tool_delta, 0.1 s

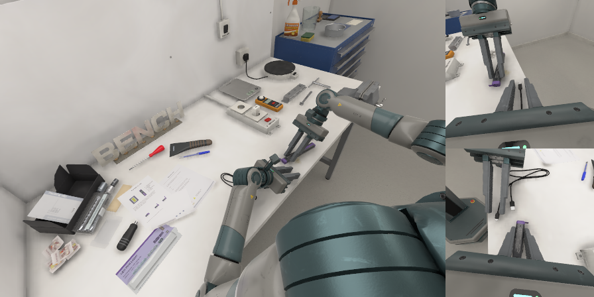R 218 687 611, -50 82 -29, -50 0 87, 24. L 208 680 518, 71 53 46, 54 0 -84, 26. Camera 1568, -7 71 70, 100 9 0

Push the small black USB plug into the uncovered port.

R499500501500500500490 L496499504501500499500
